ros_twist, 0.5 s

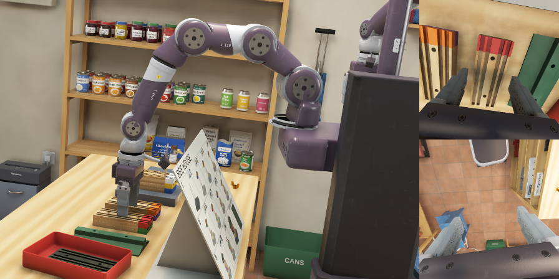R 344 -59 357, 0 0 -100, 0 100 0, 94. L 11 608 59, 0 0 -100, -99 17 0, 72. Base. Camera -1407 432 611, 97 -2 -24, 1 -99 10

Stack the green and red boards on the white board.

right_twist: {linear: {x: 0.000, y: 0.000, z: 0.000}, angular: {x: 0.00, y: 0.00, z: 0.00}}
right_gripper: {position: 0.094}
left_twist: {linear: {x: 0.000, y: -0.001, z: -0.067}, angular: {x: 0.00, y: 0.00, z: 0.00}}
left_gripper: {position: 0.072}
cmd_vel: {linear: {x: 0.000, y: 0.000}, angular: {z: 0.000}}
